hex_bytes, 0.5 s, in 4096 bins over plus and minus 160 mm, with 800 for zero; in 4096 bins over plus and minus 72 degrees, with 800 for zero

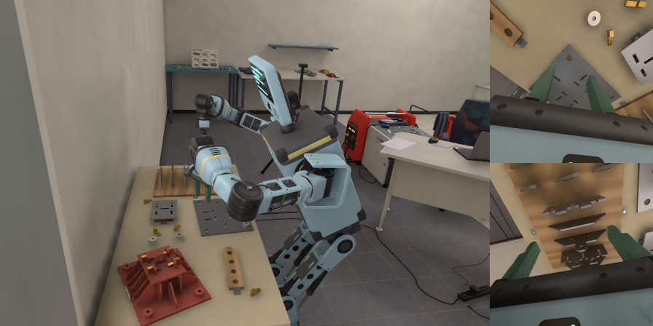R -179 607 1641, -1 100 -1, 17 -1 -99, 110. L -130 655 1163, 0 100 -1, -71 0 70, 52. Base. Camera 1677, 2 40 92, 100 -5 0

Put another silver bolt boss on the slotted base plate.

800800800800800800000B89931C627FE80980C869800800800
